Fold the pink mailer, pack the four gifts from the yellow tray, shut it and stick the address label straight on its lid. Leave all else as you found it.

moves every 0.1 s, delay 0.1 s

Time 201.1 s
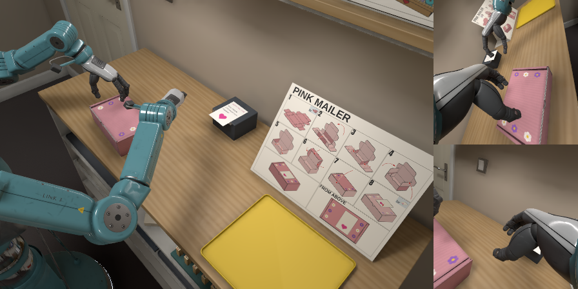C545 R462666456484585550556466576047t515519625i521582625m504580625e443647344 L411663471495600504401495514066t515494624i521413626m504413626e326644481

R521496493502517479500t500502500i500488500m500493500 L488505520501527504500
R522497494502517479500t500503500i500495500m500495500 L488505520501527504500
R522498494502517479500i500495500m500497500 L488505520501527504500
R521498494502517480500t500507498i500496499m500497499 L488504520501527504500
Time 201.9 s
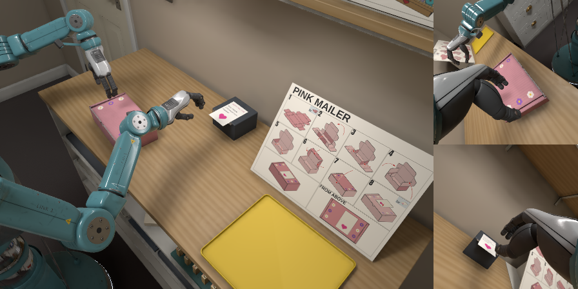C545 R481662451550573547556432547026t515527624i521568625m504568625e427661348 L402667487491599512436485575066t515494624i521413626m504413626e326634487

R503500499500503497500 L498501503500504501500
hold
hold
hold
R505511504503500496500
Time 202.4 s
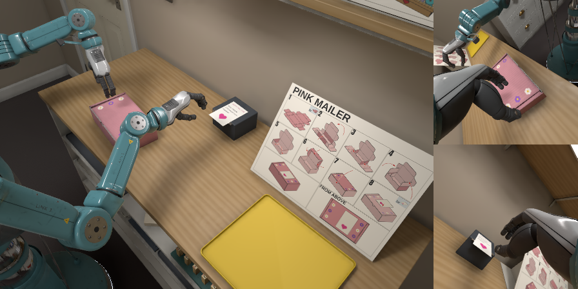C545 R482662451555571545555430545027t515526625i521568626m504568625e424663349 L401667488491599512440484579066t515494624i521413626m504413626e327633488

R510523507506501492500
R511530508507501491500e483508510
R511531509507500491500e491502511
R512530510507500491500e500496514
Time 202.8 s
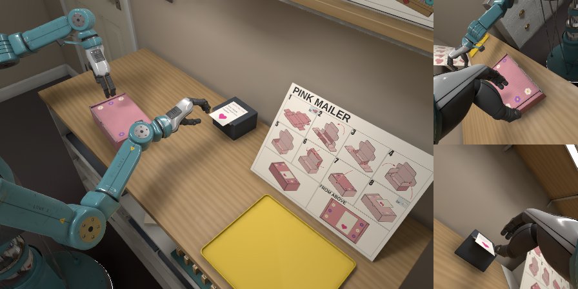C545 R485668453560564548550423540027t515526625i521568626m504568625e419665352 L401667488490599512440484579066t515494624i521413626m504413626e327633488

R514525512506500493500e509489519
R516518514505499495500
R516509514503499497500
R515503512501500499500
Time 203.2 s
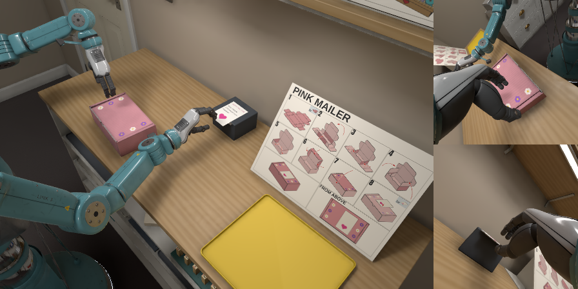C545 R492680459567551554540414532027t515526625i521567626m504568625e422661360 L401667488491599513440484579066t515494624i521413626m504413626e327633488

R514501511
R513501510
hold
hold
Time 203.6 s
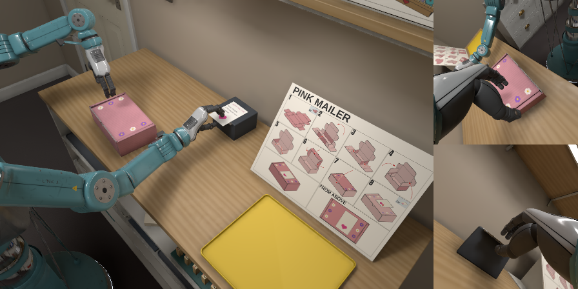C545 R499681463568550554539413531027t515526625i521567626m504568625e426654369 L401667488490599513440484579066t515494624i521413626m504413626e327633488

R500500500
hold
hold
Rt500505500i500496500m500496500
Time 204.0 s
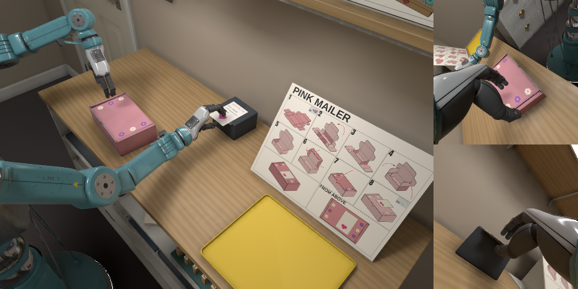C545 R499681464568550554539413531027t515526625i521567626m504568625e426653370 L401667488490599512440484579066t515494624i521413626m504413626e327633488

Rt500506500i500494500m500495500
Rm500495500
Rt500506500i500494500m500495500
Rt500505500i500494500m500495500
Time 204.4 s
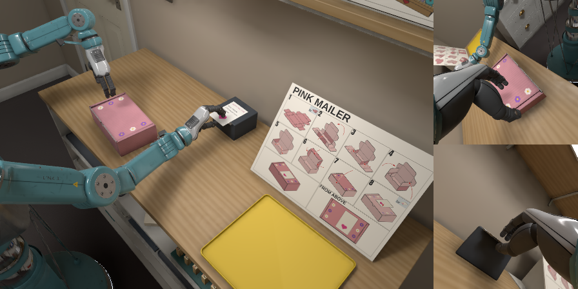C545 R499681464567550554539414531016t515531625i521562626m504563625e426653370 L401667488490599512440484579066t515494624i521413626m504413626e327633488

Rt500505500i500494500m500495500
Rt500505500i500494500m500494500
Rt500505500i500494500m500494500
Rt500506500i500494500m500494500
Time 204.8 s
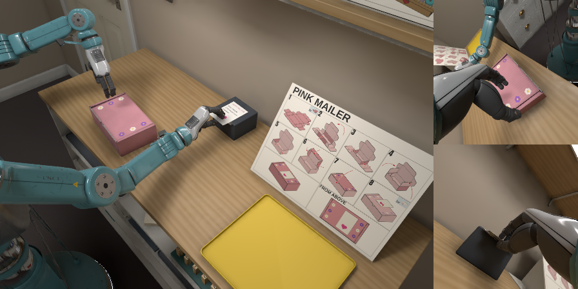C545 R499681464567550554539414531004t515537625i521555626m504556626e426653370 L401667488490599512440484579066t515494624i521413626m504413626e327633488

Rt500502499i500497499m500499499
Rt500506498i500495498m500499499
hold
Rt500507497i500498498m500499499
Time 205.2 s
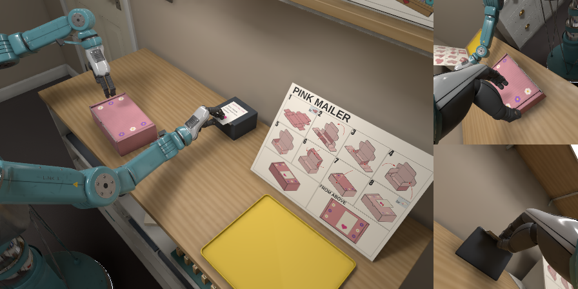C545 R499681464568550554539413531000t515538625i521552626m504554625e426653370 L401667488491599512440484579066t515494624i521413626m504413626e327633488

hold
Ri500498499
Ri500498499
Rt501506499
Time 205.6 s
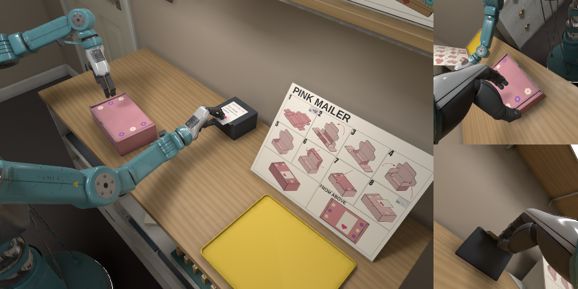C545 R499681464568550554539413531000t515538624i521552626m504553624e426653370 L401667488490599512440484579066t515494624i521413626m504413626e327633488

R499499499
R497492498
R494483496
R489473492
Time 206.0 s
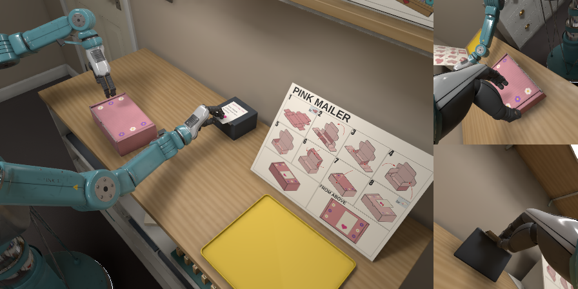C545 R499679464567550554539414531000t516539625i521550626m504553624e426654368 L401667488490599512440484579066t515494624i521413626m504413626e327633488

R488466489
R485463488i500501499e495513476
R480464489e501508477
R472473493e500506482
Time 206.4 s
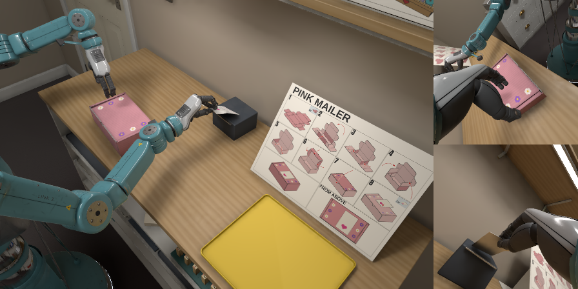C545 R493666460567550554540414531000t515539625i521550625m504554625e423661359 L401667488491599512440484579066t515494624i521413626m504413626e327633488

R464482497e493507489
R455490502500501499500e488509494
R449494504e488507498
R446496506500501500500e492504500
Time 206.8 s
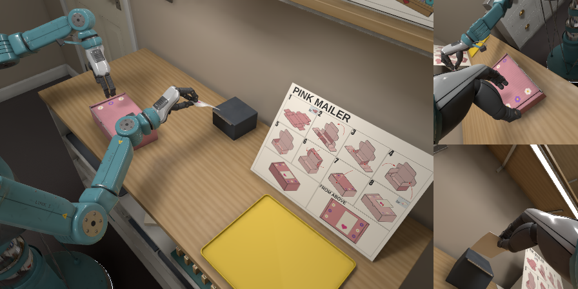C545 R475658458568550554539413531000t515539625i521550625m504554625e420664353 L401667488490599512440484579066t515494624i521413626m504413626e327633488

R446497506e490504503
R446498505e481508506
R446497505500501500500e474509509
R446496506
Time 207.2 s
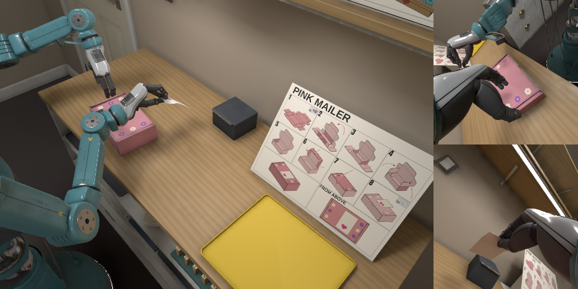C545 R452656460568550553540414531000t515539625i521550625m504554625e414667354 L401667488490599512440484579066t515494624i521413626m504413626e327633488

R446496506
R446497505
R449498505500501500500e474503512
R455498505e487498514
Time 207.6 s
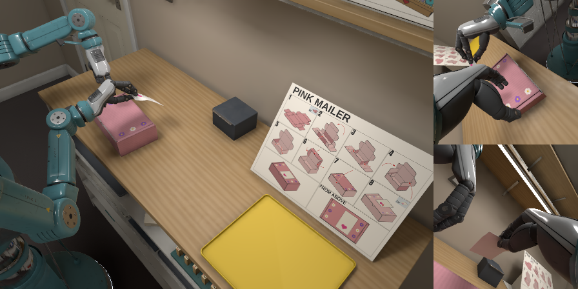C545 R429655462569550552540414531000t515539625i521550625m504554625e401670359 L401667488490599512440484579066t515494624i521413626m504413626e327633488

R465500504e499496513
R480507502e507495509
R492511501e509496504
R498508500e506498502
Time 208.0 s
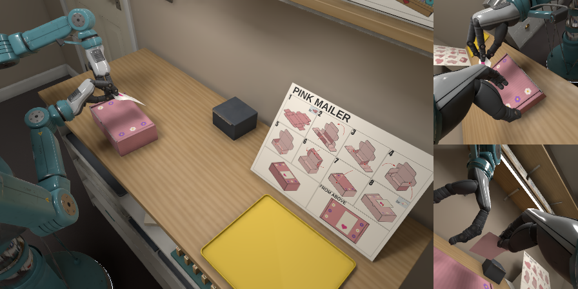C545 R416656464569550552540413530000t515539625i521550625m504554625e399669364 L401667488490599512440484579066t515494624i521413626m504413626e327633488

hold
hold
hold
hold
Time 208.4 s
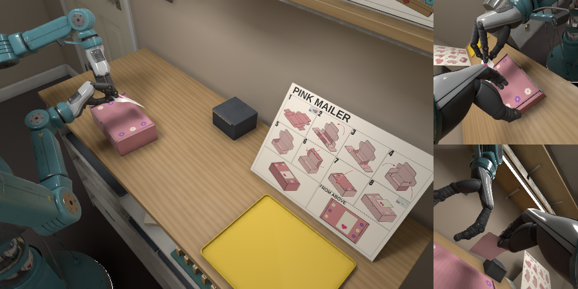C545 R416657464569550552540414530000t515539625i521550625m504554625e401668364 L401667488490599512440484579066t515494624i521413626m504413626e327633488

R500504500502502502500 L502501499t500497500i500501500m500501500
R499509500505504504500e497498506 L503502498t500492500i500506500m500507500
R497512500507506505500e499496509 L504503497t500488500i500511500m500512500
R497512500508506505500e499496511 L505503497t500498500i500501500m500501499
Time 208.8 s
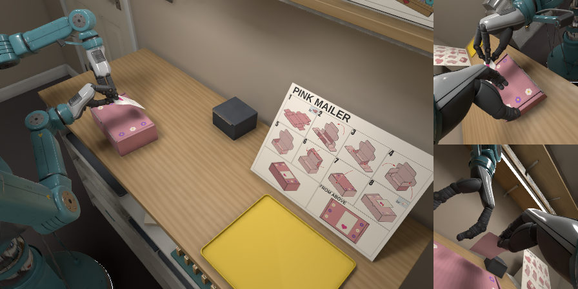C545 R416660463569550552544414524000t515539625i521550625m504554625e400668365 L402667488491599512440484579058t515489624i521416626m504417626e328633487

R498512500505504504500e500497508 L506503496t501490499i500505499m500503499
R499511500502502502500e502498505 L506503496t500499500i500503500m500503500
R498510499501501500500e503498502 L505503496t500496500i500505500m500505500
R496511497501500499500t501505498i500502499m500498499e503498501 L505503497500499500500t500501500i500501500m500501500
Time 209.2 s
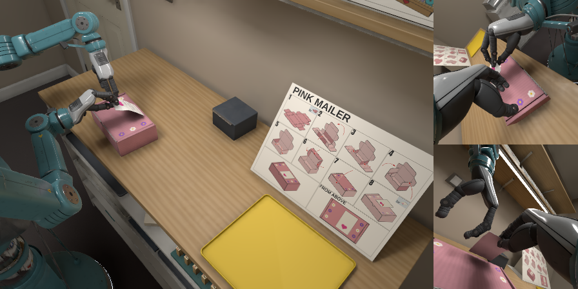C545 R415665463570550551549414516000t515539625i521550625m504554625e400667368 L404669486490599512440484579045t515482624i521423625m504422625e330633486

R495512496502500498500e505498501 L504503497t501486498i500509499m500503499
R494513495503500497500e506497503 L504503497t500499500i500502500m500502500
R494513495503500496500i500498499e505497504 L504502497t500494500i500505500m500503500
R495514496503500496500e500499502 L504502496t499506501i500497500m500500501
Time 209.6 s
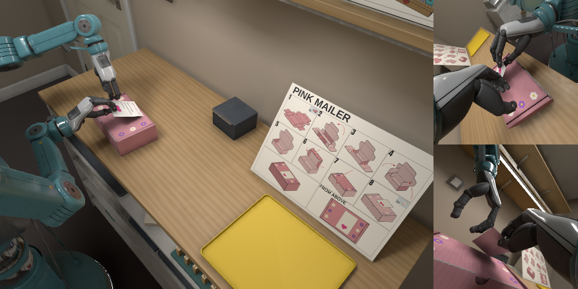C545 R412670462572545553546412513000t516541624i521554625m504553624e402666369 L406670485490599512440484578035t516476624i521428625m504425625e331634485

R495514496503500496500e496501501 L509504489
R495515496503500496500 L515507481i500497500
R496515497503500496500 L519509476
R497514498503500496500 L518511477
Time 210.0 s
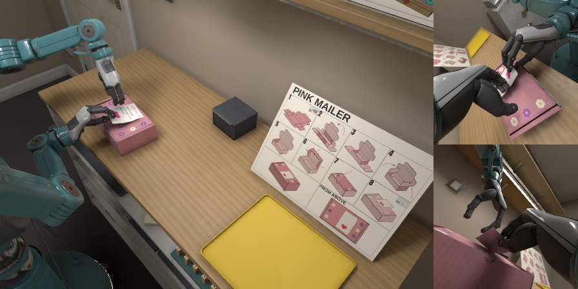C545 R411676460574538555540409509000t516541624i521553625m504553624e401666369 L411672479490599512440484578040t515481624i521426625m504425626e335634483

R498509499 L512514485
L505517493
L501516499
L501511503
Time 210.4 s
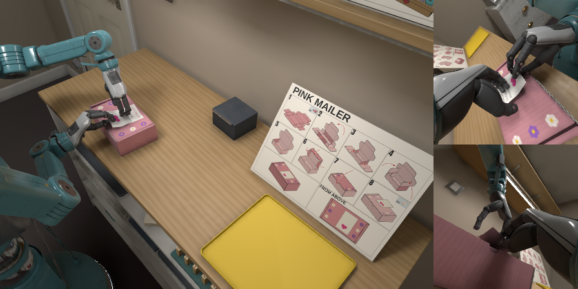C545 R410679460575535556537408507000t516541624i521553625m504553624e399666370 L415678473490599512440484578041t515481624i521425625m504425626e339637479

L504507506
L507505508
L510504509
L511504510i500499501
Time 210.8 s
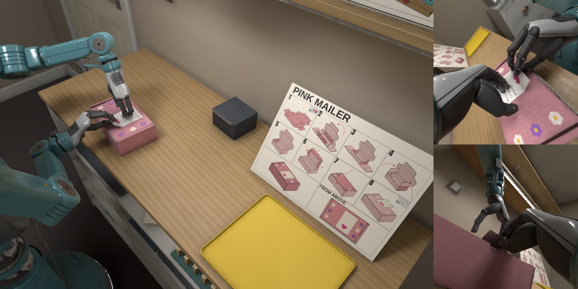C545 R410679460575535556538408507000t516539624i521552625m504554625e399666370 L417680475491599511440485578039t515481624i521426625m505427625e340636478

L510504510
L507505508i500498501m499497501
L501506503i499497501m499497501
L495506499m499496501
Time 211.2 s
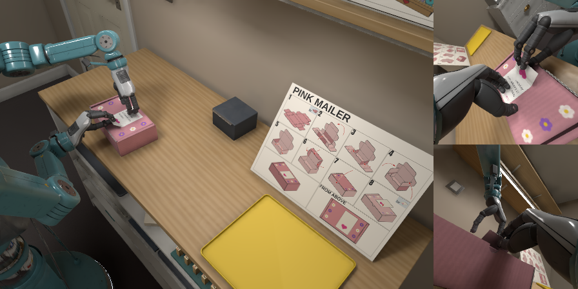C545 R410679460575535556538408507000t516539624i521552625m504554625e399666370 L421680478491599511440486579039t515481624i522427625m504427625e345633477

Rt499506498m501498499 L494506499i499496501
Li500496501
Li501496500
Li501495500
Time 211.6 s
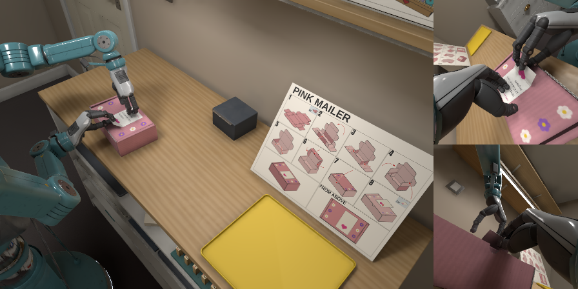C545 R410679460575535556538408507000t516539624i521552625m504554625e399666370 L420680477492599512439486578040t515481624i520427626m503425625e344634477

Rt499504499
R500498500t500501500i500499500m500499500 Li501495501m501498501
R501497500t500499500i500501500m500501500
R502496500498500502500t500499500i500502500m500502500 Li502495501m501498501
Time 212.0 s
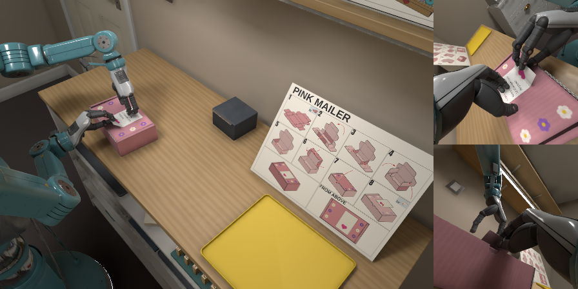C545 R410678460575535556538408507000t516538625i521552625m505554625e399666370 L420680477492599512439486578041t515481624i521426625m504425625e343634477

R502495501497500505500t500499500i500503500m500503500
R502496501496500506500t500499499i500503500m500503500
R502498501494500507500t500496499i500507500m500506500
R502498501492500511500t499495499i500507500e510497501
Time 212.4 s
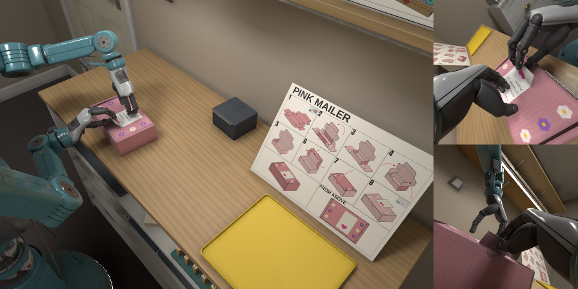C545 R411677460573543554544411511007t516535625i521555625m504557625e401666369 L420680477492599512439486578041t515481624i521426625m504425625e343634477

R503497502489500515500t499495499i500506500e517492507
R504497502486500518500t499496499e517491509 Li501495500
R504498503484500520500i500502501e514490510
R504499503483500521500t499499500e515487513
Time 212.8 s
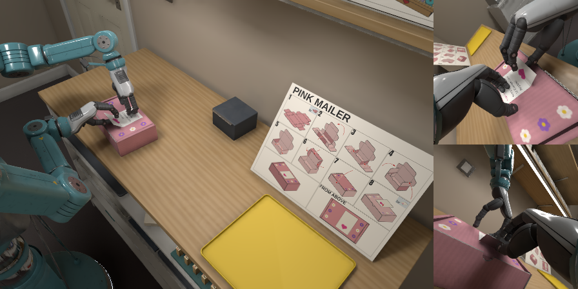C545 R412677460560567544563427526018t516529624i521561625m504562625e406664371 L420680477492599512439486578041t515481624i522425625m504425625e343634477

R504499503483500521500e516484516 Li500495501
R503499502484500521500t499501501e517482516 Lm500499502
R502500502485500520500e516481516
R499500500488500516500t498502500e513484513
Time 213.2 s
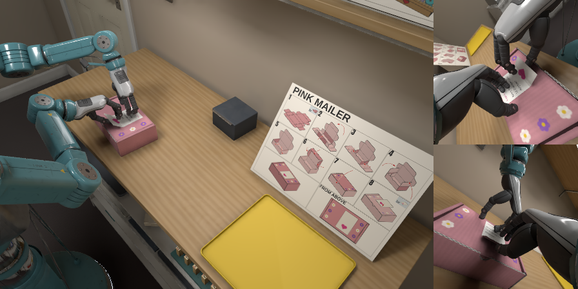C545 R412678461535590525581457540019t516529624i521562626m504562625e413657377 L420680477492599512439486578041t515481624i522425625m504425625e343634477

R496501498492500511500e509488509
R493500495495500507500t498501500e506492505
R491498493496500505500t499500500e502496503 Li500497500m500497501
R489497492t501500500e496502500
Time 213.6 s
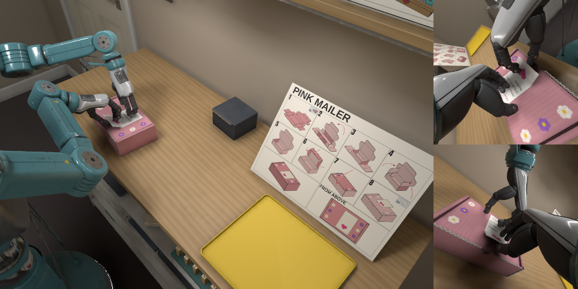C545 R409678459521597514586474544017t514531624i521562626m504562625e417652381 L420680477492599512439486578041t515481624i521424626m504426626e343634477

R487494491
R487488490 Li499498501
R489485491e493503501
R493489495e493504501
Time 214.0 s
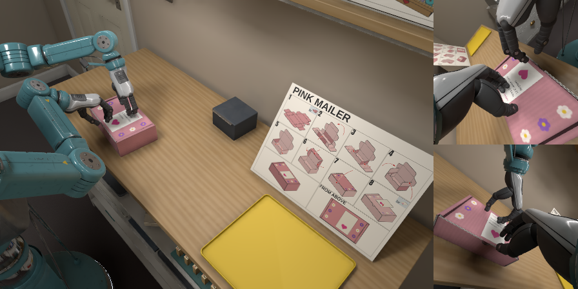C545 R404674455520597513586476544017t515531624i521562626m504562625e416652381 L420680477492599512439486578041t515481624i521424626m504426626e343634477

Li500499500m501497500
hold
hold
R505499495501496499500t500497500i500503499m500504500 L494505498
